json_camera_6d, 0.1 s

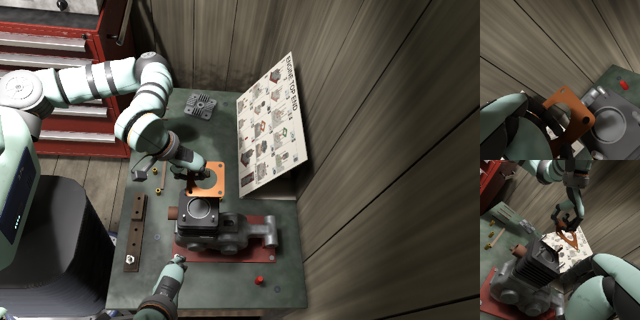R -132 239 679, -6 34 94, 37 -87 33, 49, tips 12 -3 105, 13 82 105, 6 37 62. L -115 45 802, -11 52 85, -99 -3 -11, 5, tips 14 -25 90, 15 -50 91, 5 -37 57. Base. Camera 1797, 13 -51 -85
{"right": {"position": [-0.132, 0.239, 0.679], "rotation": [-0.927, -0.368, 0.077, 0.371, -0.867, 0.333], "gripper": 0.049, "thumb": [0.012, -0.003, 0.105], "index": [0.013, 0.082, 0.105], "middle": [0.006, 0.037, 0.062]}, "left": {"position": [-0.115, 0.045, 0.802], "rotation": [0.030, 0.855, -0.518, -0.993, -0.032, -0.110], "gripper": 0.005, "thumb": [0.014, -0.025, 0.090], "index": [0.015, -0.050, 0.091], "middle": [0.005, -0.037, 0.057]}, "base": [0.000, 0.000, 0.000]}

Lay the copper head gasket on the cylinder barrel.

{"right": {"position": [-0.132, 0.239, 0.679], "rotation": [-0.927, -0.367, 0.078, 0.371, -0.867, 0.333], "gripper": 0.049, "thumb": [0.013, -0.003, 0.105], "index": [0.013, 0.082, 0.105], "middle": [0.005, 0.036, 0.063]}, "left": {"position": [-0.125, 0.080, 0.796], "rotation": [0.030, 0.856, -0.517, -0.993, -0.032, -0.111], "gripper": 0.000, "thumb": [0.015, -0.028, 0.090], "index": [0.015, -0.046, 0.089], "middle": [0.005, -0.037, 0.058]}, "base": [0.000, 0.000, 0.000]}
